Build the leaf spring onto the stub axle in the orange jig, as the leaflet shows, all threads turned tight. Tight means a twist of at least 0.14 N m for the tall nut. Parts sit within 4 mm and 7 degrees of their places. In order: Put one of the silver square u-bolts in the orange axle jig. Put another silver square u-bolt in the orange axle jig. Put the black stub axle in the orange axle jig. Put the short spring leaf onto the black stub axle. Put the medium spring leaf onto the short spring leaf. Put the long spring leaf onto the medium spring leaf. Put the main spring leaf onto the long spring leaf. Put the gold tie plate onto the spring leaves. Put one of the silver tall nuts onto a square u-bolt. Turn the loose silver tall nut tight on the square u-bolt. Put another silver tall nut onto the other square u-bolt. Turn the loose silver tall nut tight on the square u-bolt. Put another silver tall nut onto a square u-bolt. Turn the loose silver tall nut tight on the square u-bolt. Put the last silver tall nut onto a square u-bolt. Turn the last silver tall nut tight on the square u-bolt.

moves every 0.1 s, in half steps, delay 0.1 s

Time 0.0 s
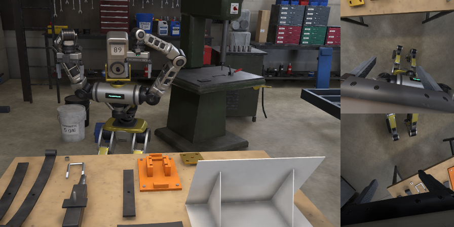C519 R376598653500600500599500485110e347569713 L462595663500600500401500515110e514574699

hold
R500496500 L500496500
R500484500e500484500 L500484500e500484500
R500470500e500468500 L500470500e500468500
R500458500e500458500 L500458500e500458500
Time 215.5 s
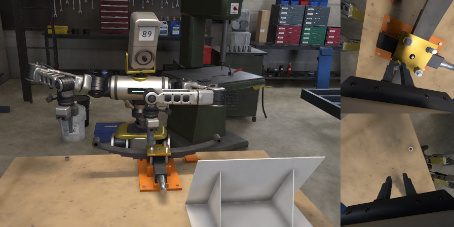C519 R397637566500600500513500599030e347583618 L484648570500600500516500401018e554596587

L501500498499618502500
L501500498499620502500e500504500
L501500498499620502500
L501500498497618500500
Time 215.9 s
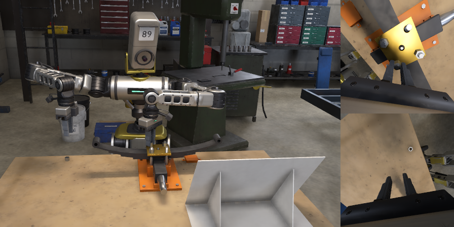C519 R397637566500600500513500599030e347583618 L484648570500600501435501424018e554599587

L500500497499618502500
L500500497499620502500
L498500499499620502500
L498500499499620502500
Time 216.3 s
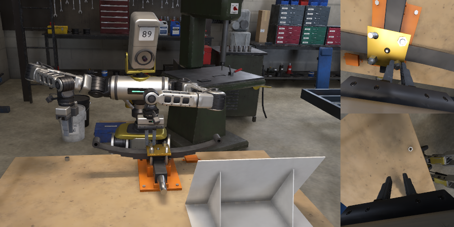C519 R397637566500600500513500599030e347583618 L484648570500600501400500501018e554601586

L498500499499618502500e500502500
L498500499499618502500
L498500499499612502500
L498500499499572502500
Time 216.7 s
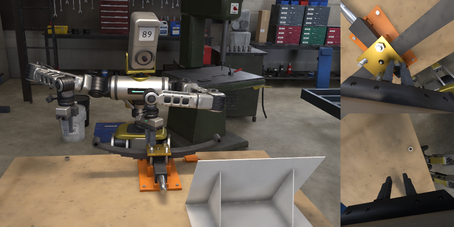C519 R397637566500600500513500599030e347584618 L484648570501600501436500577018e553602586

hold
L498500499499504502500
hold
hold
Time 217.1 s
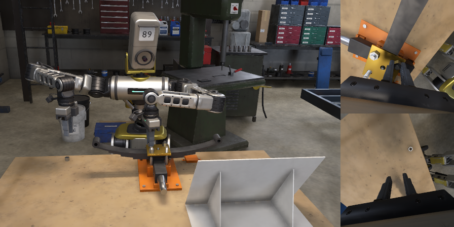C519 R397637566500600500513500599030e347584618 L484648570501600501464500593018e553603586

L498500499499500502511
hold
L500500500
hold
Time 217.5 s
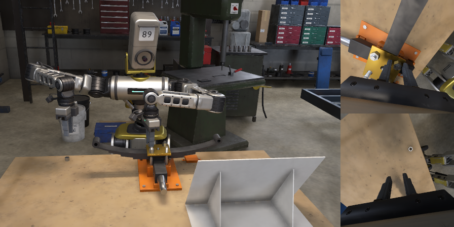C519 R397637566500600500513500599030e347584618 L484648570500600500464500593029e553603586

L502500501500490500500
L500500500500450500500
L500500500500408500500
L500500500500386500500
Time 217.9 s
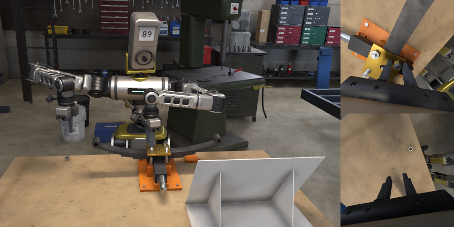C519 R397637566500600500513500599030e347584618 L484648570500600500451500587029e553603586

L500500500500382500500e502490501
L500500500500380500500
L500500500500380500500
L500500500500382500500
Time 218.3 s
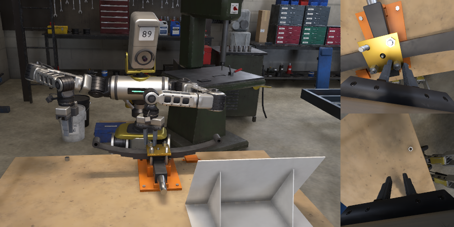C519 R397637566500600500513500599030e347583618 L484648570500600500402500520029e554601586

L500500500500382500500e503488503
L500500500500380500500
L500500500500380500500
L500500500500382500500
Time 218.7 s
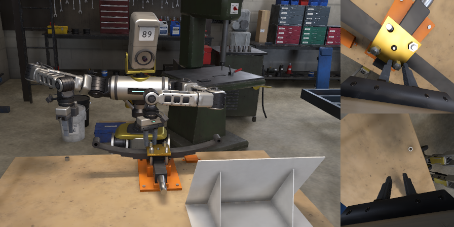C519 R397637566500600500513500599030e347584618 L484648570500600500422500438029e554599587

L500498500500382500500
L500498500500380500500e500482503
L500500500500380500500
L500500500500380500500
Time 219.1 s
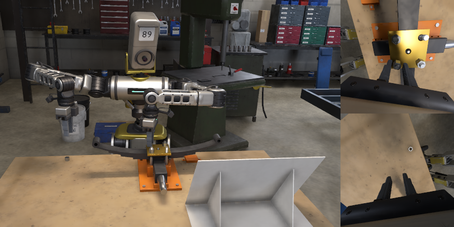C519 R397637566500600500513500599030e347583618 L484648570500600500497500400029e554597587

L500500500500382500500
L500500500500382500500
L500500500500380500500
L500500500500380500500
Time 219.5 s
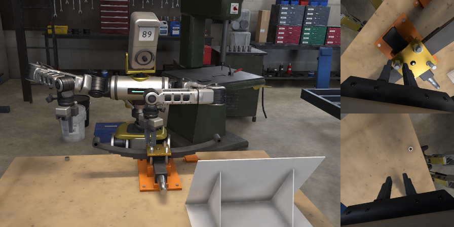C519 R397637566500600500513500599030e347583618 L484648570500600500574500433029e554595587

L500500500500382500500
L500500500500382500500e497482503
L500500500500380500500
L500500500501380498500
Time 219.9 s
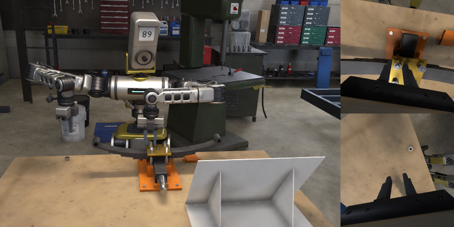C519 R397637566500600500513500599030e347584618 L484648570499600500599501514029e554592588

L500500500501390498471
L500500500500430500500
hold
L499500502500496500500
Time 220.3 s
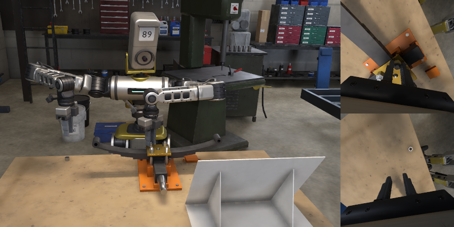C519 R397637566500600500513500599030e347584618 L484648570500600500564500577018e554590588

L499500502500508500500
L499500502500548500500
L499500502500592500500
L499500502499616502500e501510498
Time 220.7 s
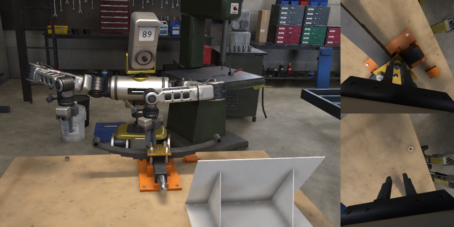C519 R397637566500600500513500599030e347584618 L484648570500600500572500569018e553590588

L500500500499620502500
L500500500500620500500
L500500500500620500500
L500500500499620502500
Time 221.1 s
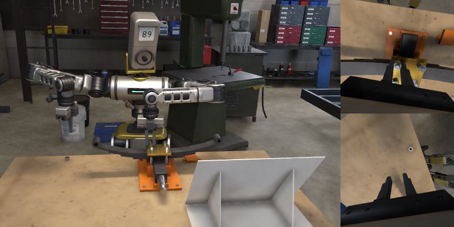C519 R397637566500600500513500599030e347583618 L484648570500600500600500491018e554593588

L500500500499620502500
L500500500500620500500e503506500
L500500500500620500500
L500500500500618500500
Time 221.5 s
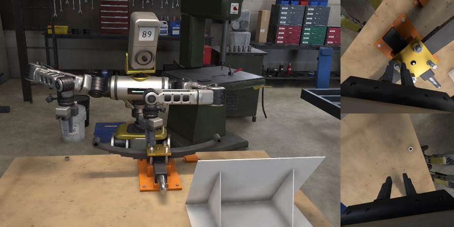C519 R397637566500600500513500599030e347583618 L484649570500600500557500418018e554596587

L501500498500618500500
L501500498499620502500
L501500498499620502500
L501500498499618502500e500504500
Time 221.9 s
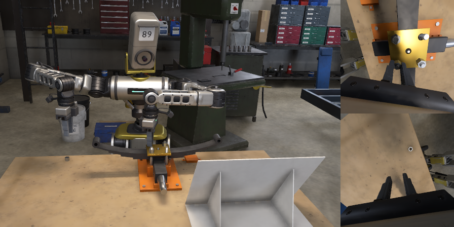C519 R397637566500600500513500599030e347584618 L484649570500600501473501404018e554598587

L501500498497618500500
L501500498497620500500
L501500498499620502500
L500500497499618502500
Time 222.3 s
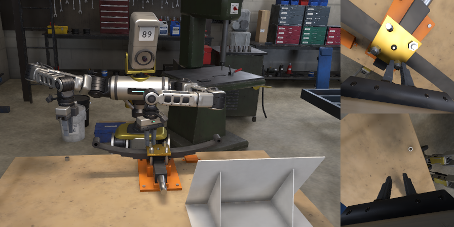C519 R397637566500600500513500599030e347584618 L484649570500600501409500458018e554600587

L500500497499618502500
L500500497499620502500e500502500
L500500497499620502500
L500500497499620502500
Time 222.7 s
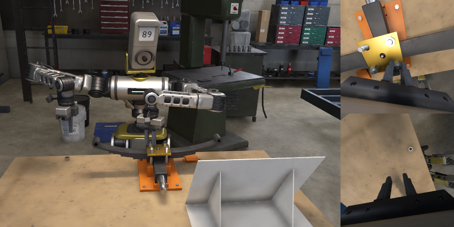C519 R397637566500600500513500599030e347584618 L484649570500600501410500543018e553601586

L498500499499610502500
L498500499499570502500
L498500499499528502500
hold
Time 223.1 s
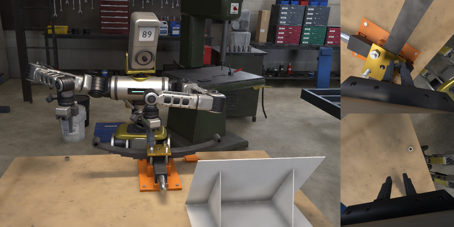C519 R397637566500600500513500599030e347584618 L484649570501600501461500592018e553603586

hold
L498500499499498502511
hold
hold
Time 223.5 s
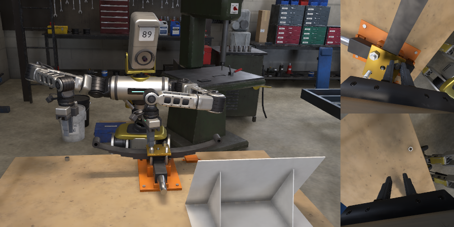C519 R397637566500600500513500599030e347584618 L484649570501600501464500593029e553603586

hold
L500500500500492500500
L500500500500452500500
L500500500500408500500
